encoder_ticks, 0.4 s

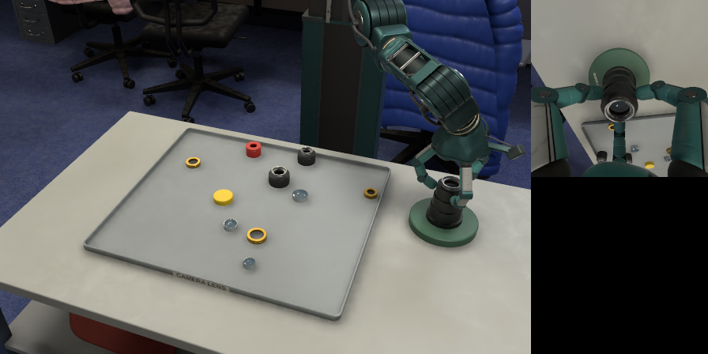R joints -34 44 50 39 -105 79, 465 336 83, 1 0 -100, 78 -63 1, 49, tips 0 -33 139, 29 17 138, -28 16 138. Torso joints 793. Base. Camera 1368 308 755, -75 -28 -60, -34 94 -1
1664,2553,2618,2491,859,2949,49,0,-33,139,29,17,138,-28,16,138,793,0,0,2048

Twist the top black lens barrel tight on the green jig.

1666,2459,2802,2493,995,3258,32,0,-30,140,21,12,134,-21,12,134,793,0,0,2048
